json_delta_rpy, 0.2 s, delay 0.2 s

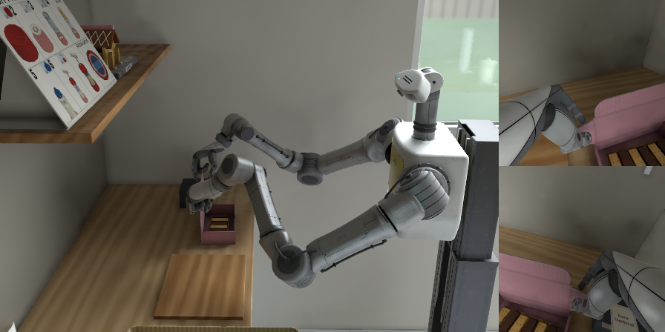R 759 -241 981, 0 42 -91, 100 2 1, 9, tips 16 33 134, 16 68 135, 7 47 80, -11 44 72. L 727 -6 981, 10 -41 -91, -98 -21 -1, 9, tips 16 -33 134, 17 -68 135, 7 -47 81, -10 -43 72. Base. Camera 402 1596 1784, 10 -92 -37, -99 -10 -1

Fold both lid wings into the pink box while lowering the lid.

{"right": {"grip": 0.02, "thumb": {"thumb_x": 1.3, "thumb_y": 4.0, "thumb_z": 0.0}, "index": {"index_x": 0.3, "index_y": -3.7, "index_z": -0.1}}, "left": {"grip": 0.02, "thumb": {"thumb_x": 1.1, "thumb_y": -4.0, "thumb_z": 0.0}, "index": {"index_x": 0.1, "index_y": 4.3, "index_z": 0.0}}}
